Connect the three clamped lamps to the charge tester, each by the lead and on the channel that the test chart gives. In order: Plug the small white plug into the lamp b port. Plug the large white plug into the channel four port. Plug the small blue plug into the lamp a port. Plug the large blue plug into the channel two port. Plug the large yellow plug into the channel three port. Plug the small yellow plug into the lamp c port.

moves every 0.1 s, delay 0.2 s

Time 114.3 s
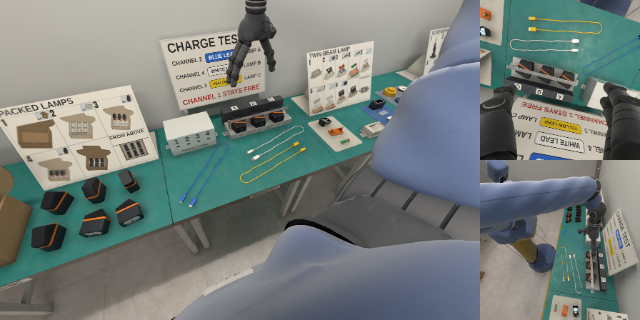C551 R511578419499600500417499444153t500408677i515590678m485590678e601465360

R500498498
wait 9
B498504500
B492515500
B485529500
B479541499
B476547499
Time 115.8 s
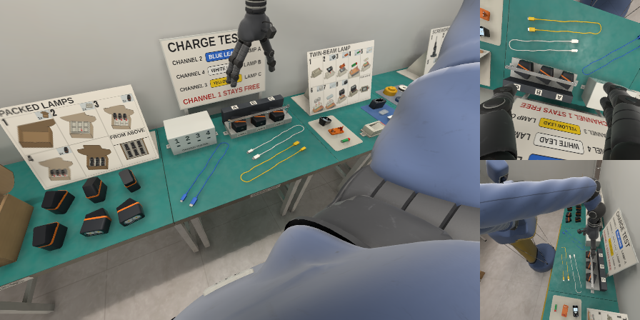C551 R511578418499600500417499444153t500408677i515590678m485590678e601465359

B476547499
R501502502 B478542500
B484530500
B492516500
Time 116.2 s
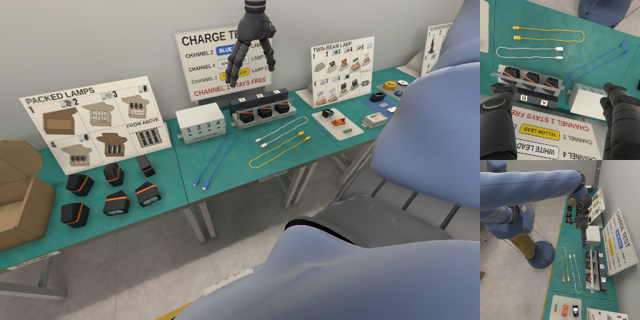C550 R511577418500600500417500444153t500408677i515590678m485590678e602464361

hold
hold
hold
hold
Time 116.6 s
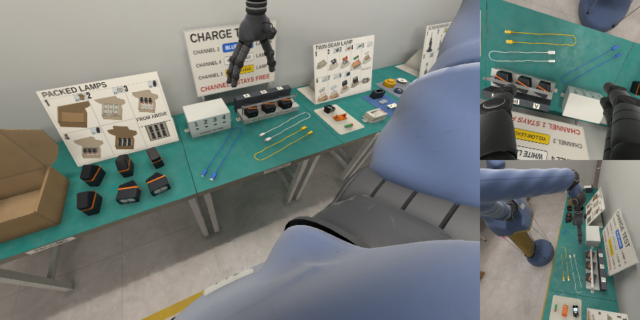C550 R511578420499600500417500445153t500408677i515590678m485590678e602465362

hold
hold
hold
R503509499500495500500t500502500i500498500m500498500
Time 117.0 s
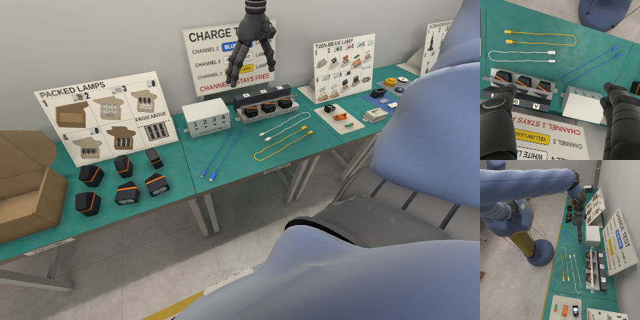C551 R511578419499600500417500444153t500408677i515590678m485590678e601465360

R505519498501489501500t500511500i500489500m500489500
R506524498501483501500t500512500i500488500m500488500
R507524498501479501500t500510499i500489499m500489499
R506523497501477501500t500508499i500490499m500490499
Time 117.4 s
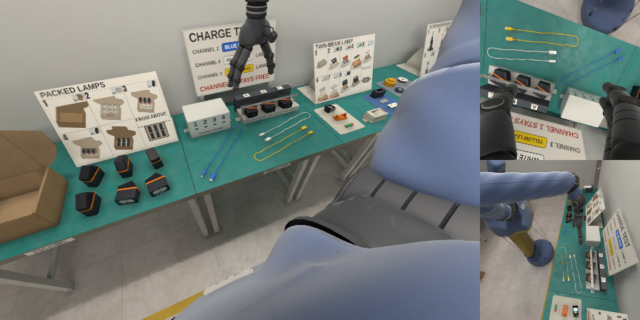C551 R512582419499600500421499438151t500412677i515586679m485586679e603466361

R507523498501477501500t500506500i500489500m500489500
R507524498501477502500t500506500i500488500m500488500
R507523498501477502500t500507500i500488500m500488500
R507523498501477502500t500507500i500488500m500488500
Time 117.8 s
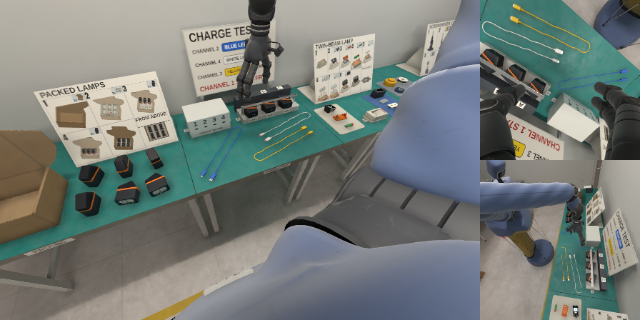C551 R515593419498600501445499417123t500425677i515571678m485571678e605470363

R507523499501477502500t500508500i500488500m500488500
R507523498501477502500t500508500i500488500m500488500
R507523498501477502500t500509500i500488496m500488496
R507523498500478502500t500510500i500488490m500488490
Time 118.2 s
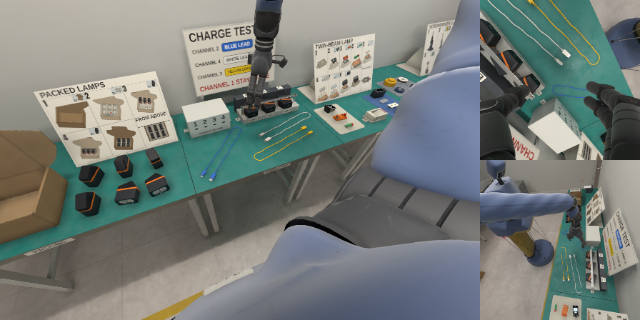C551 R517603419495600501476499403100t500434677i515556678m485556678e608475364

R507523499500477502500t500510500i500487483m500487483e507516507
R508523499500477502500t500509500i500488487m500488487
R508524499500477502500t500511493i500489492m500489492
R507523499500477502500t500512489i500491498m500491498
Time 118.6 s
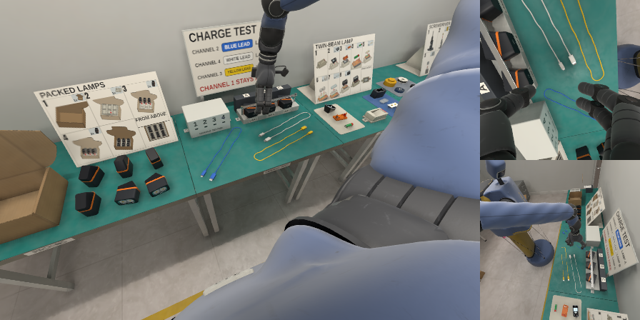C551 R520614419492600499509499400071t500445677i515538668m485538668e611479366

R507523498500477502500t500512484
R508523498500477502500t500512488
R509522499500478502500t500509493
R510520499500481501500t500507498
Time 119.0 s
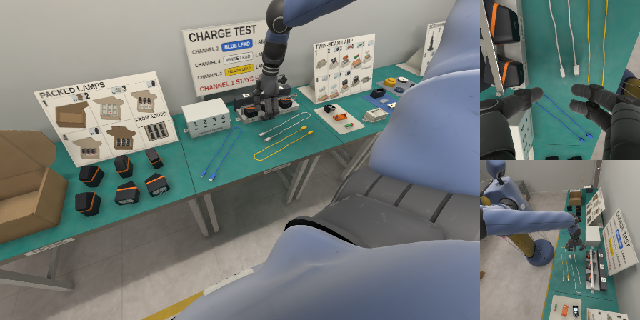C551 R524624419491599495542500409044t500461666i515527660m485527660e611483369

R508516499500486501500t500506500
R505509498500493500500t500495502i500498499m500498499
R502502498500498500500t500502500i500499500m500499500
R500498499
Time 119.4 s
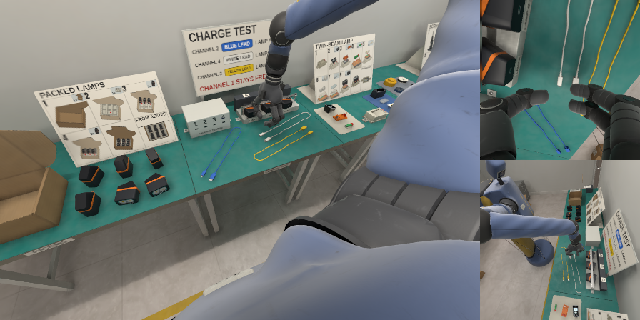C551 R527634419491599492565500424032t500471659i515526660m485526660e610486371

hold
hold
hold
R499498498
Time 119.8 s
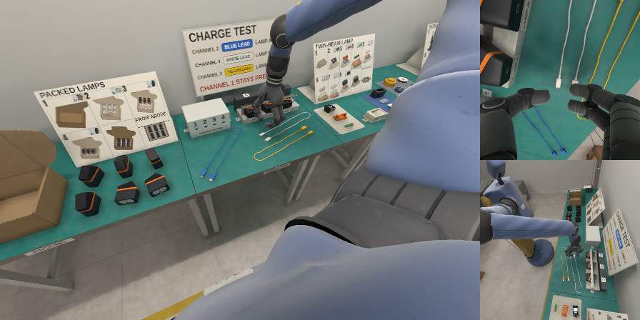C551 R528634419491599492567500426030t500473659i515525660m485525660e610486371

R499497497
hold
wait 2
R500511500t500505500i500495500m500495500
R501524502500501500500
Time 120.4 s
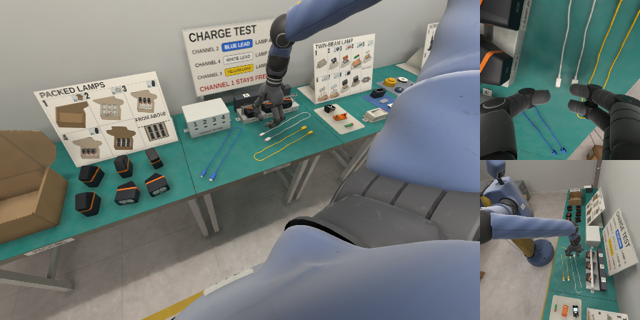C551 R528634419491599492567500426030t500473659i515525660m485525660e610486371

R502531503
R502529503500502500500t500500499i500499499m500499499
R501523501t500503497i500496498m500496498
R501518500501501500500t500500499i500499500m500499500
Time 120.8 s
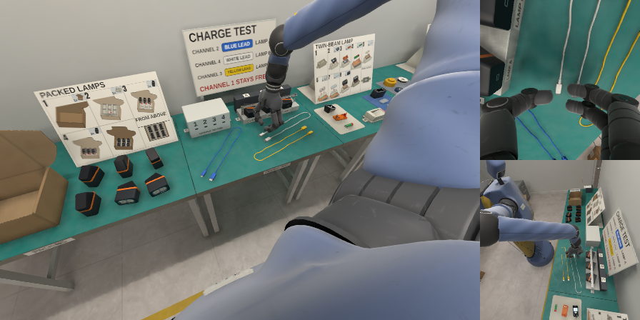C551 R528643420491599491566499425021t500477659i515520660m485520660e608490375

R500511499t500503499i500497499m500497499
R500506498t500500501i500500501m500500501
R500502499t500500502i500501501m500501501
R500501499i500502501m500502501
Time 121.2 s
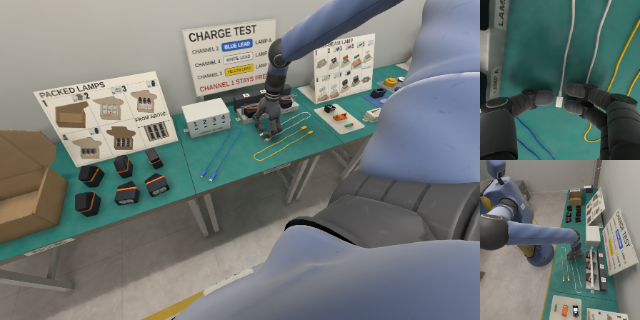C551 R529652420491599492565499424017t500479657i515518659m485518659e606495378

Rt500500501
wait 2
Rt500506500i500496501m500496501
hold
Ri500495500m500495500
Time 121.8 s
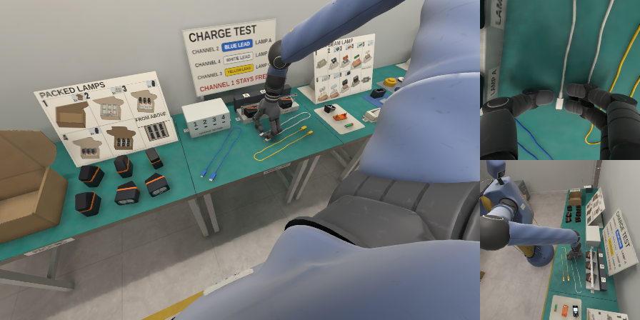C551 R529653420491599492565500424018t500479659i515519660m485519660e606495379

Rt500504500i500495500m500495500
Rt500503500i500495500m500495500
Rt500504500i500496501m500498500
Rt500498499i500496500m500500499
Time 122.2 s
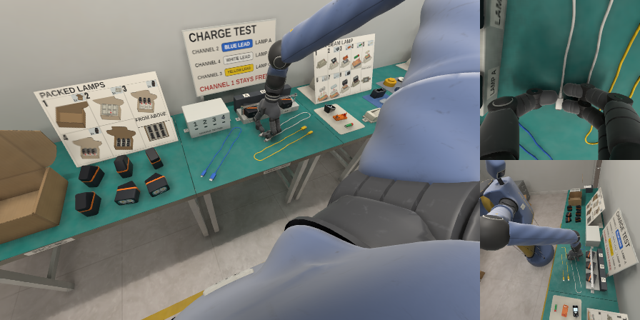C551 R529653420491599492565500424006t500485659i515514659m485514660e606495379

Rt500498499i500495500m500500499
Ri500495500
Ri500495501
Ri500496500
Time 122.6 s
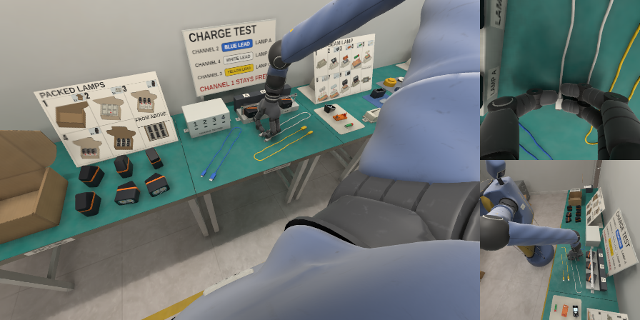C551 R529653420491599492565500424004t500484659i515509660m485513660e606495379

Rt500503499i500500499m500499500
Rt500505498i500499499m500497499
Rt500506498i500499499m500496499
Rt500505497m500496498
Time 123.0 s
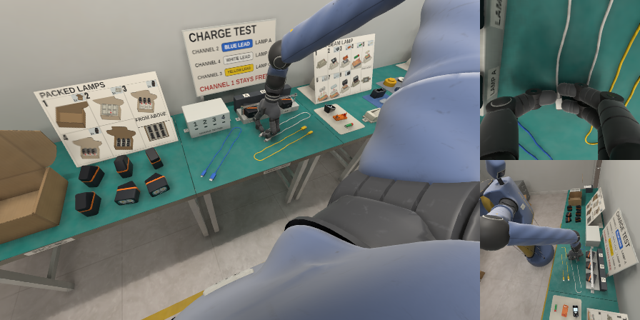C551 R529653420491599492565500424003t500484659i515505660m485513660e606495379

Rt500506497i500497498m500495498
R500497499
R500493499
R500488499500502500500
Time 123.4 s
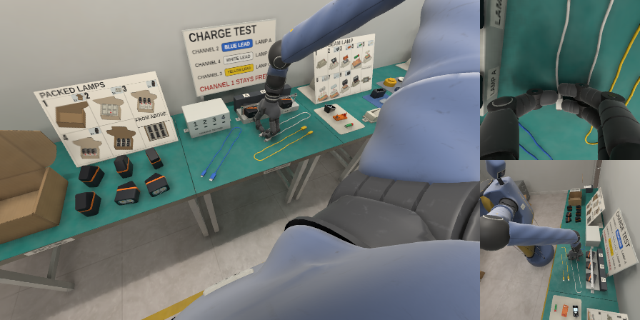C551 R529653420491599492565500424002t500485659i515506660m485513660e606495379

R501482498500504500500
R502479498501511501500
R504479498501522501500
R507481498500530501500
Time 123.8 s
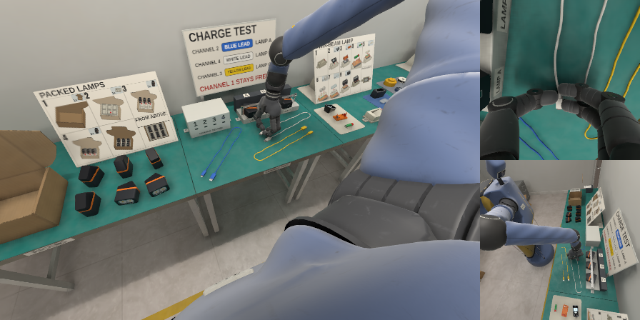C551 R529649420491599492563500422002t500485659i515506659m485513660e608494377

R509481499500533501500
R511483498500533500500e532515485
R513484498501533500500
R515487498501532500500
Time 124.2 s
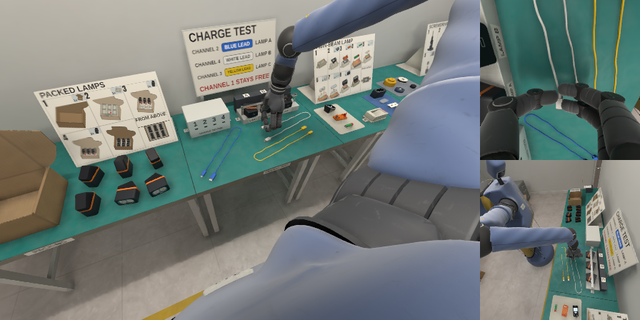C551 R532641420486599497529501404002t500485659i515506659m485513660e620496370

R517489498501532500500
R518493499500532500500
R518496500501533500500
R518499501501533499500
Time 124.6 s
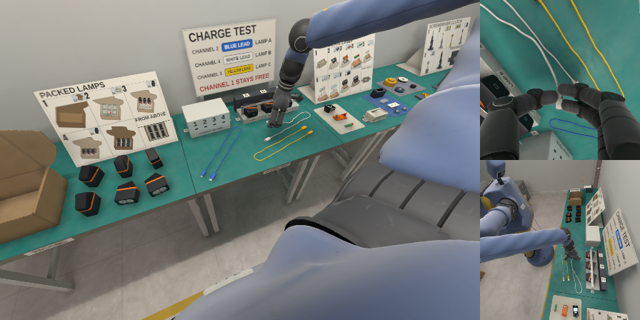C551 R538636420486599505482502402002t500485659i515506659m485513660e633502363

R518502502501532499500
R515505505501532499500
R513509507501533500500
R507510510501530500500
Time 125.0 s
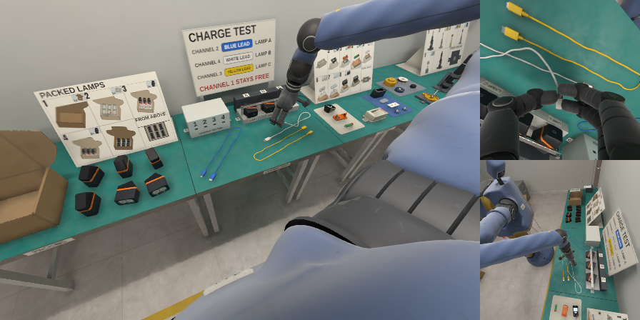C551 R546635421489599512439503421002t500485659i515506659m485513660e640509359

R502509512501524499500
R498505510501515499500
R498502504
R500499500501502500500
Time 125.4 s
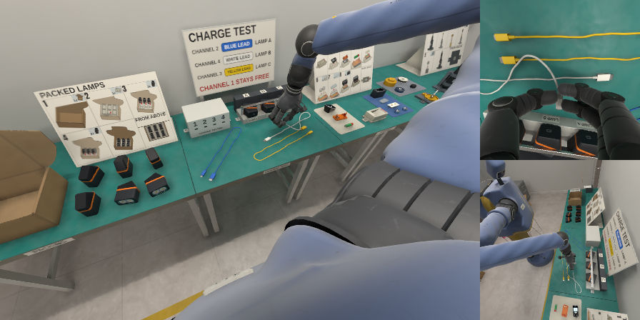C551 R549640426495599516412503453002t500485659i515506659m485513660e637510362

hold
hold
R499498499
R497496505
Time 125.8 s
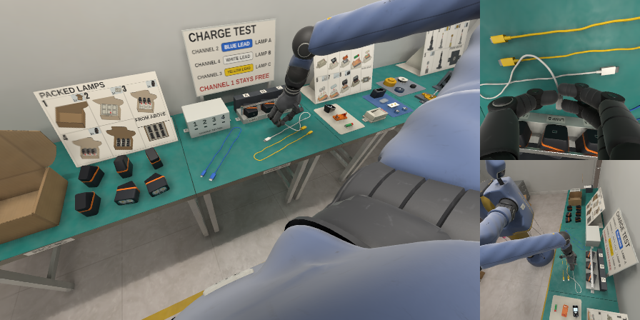C551 R549641427497599517409504459002t500486659i515505659m485513660e636509363

R494493514501501499500
R491495522501502499500
R489500525501502499500
R490502523502503499500
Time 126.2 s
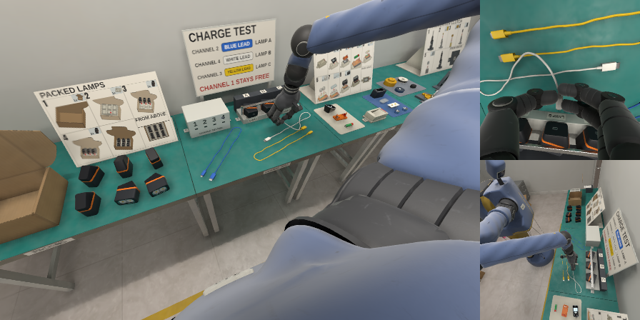C551 R548640430497599517409505460002t500485659i515505659m485513660e633507365

R493501517
R495499509
R498498503501501500500
hold
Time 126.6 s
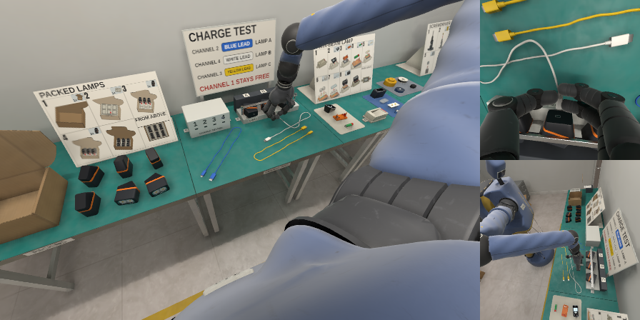C551 R545641440500598518407507463002t500485659i515505659m485513660e623503371

hold
R499498502500500498500
R497499506499500495500
R495499506
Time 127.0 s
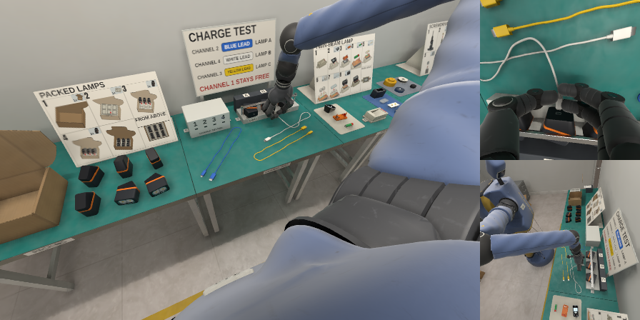C551 R544641441500598519407507464002t500485659i515505659m485513660e622502371

R496499504
R499498502
R500498501
R499498501
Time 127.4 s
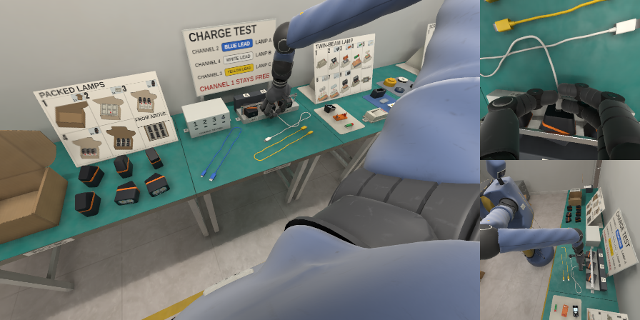C551 R543641443504598518407511464002t500485659i515505659m485513660e616499375

hold
hold
hold
R498497502
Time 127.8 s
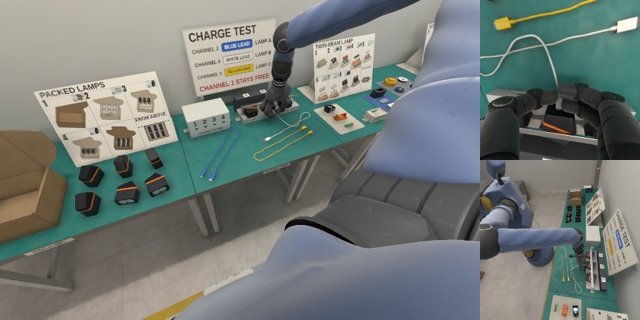C551 R543641444504598518407511464002t500485659i515506659m485513660e615499375

R498496504
R497496506
R496497507
R496496507
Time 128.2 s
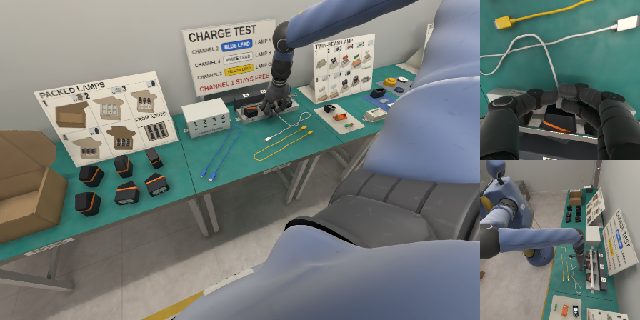C551 R543641445504598518407511464002t500485659i515506659m485513661e614499375

R496496507
R497497505
hold
R498498501
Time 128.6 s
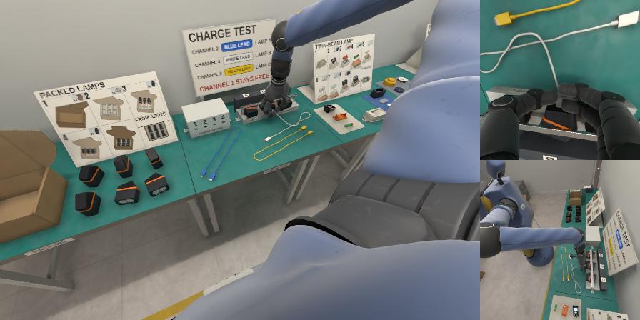C551 R542640446504598517407511464002t500485659i515506659m485513661e613499376

R499498498
hold
R499498498
hold
